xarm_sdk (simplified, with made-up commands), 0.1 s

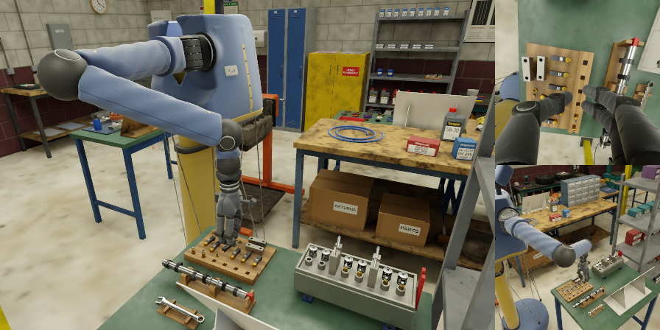R 529 -486 129, 1 -1 -100, 29 -96 1, 16, tips 0 -20 177, 15 18 178, -15 18 178. Camera 1124 -1099 763, -59 70 -41, 77 64 -2
arm.set_servo_cartesian([528.8, -485.9, 128.8, 179.4, -0.6, 17.1])
arm.set_gripper_position(87)
arm.move_thumb(0.0, -19.9, 176.5)
arm.move_index(15.2, 18.3, 178.0)
arm.move_middle(-15.2, 18.1, 177.9)

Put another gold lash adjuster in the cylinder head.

arm.set_servo_cartesian([475.9, -502.4, 115.1, 180.0, -0.1, 16.6])
arm.set_gripper_position(88)
arm.move_thumb(0.0, -20.0, 176.5)
arm.move_index(15.2, 18.0, 178.0)
arm.move_middle(-15.2, 17.4, 177.9)
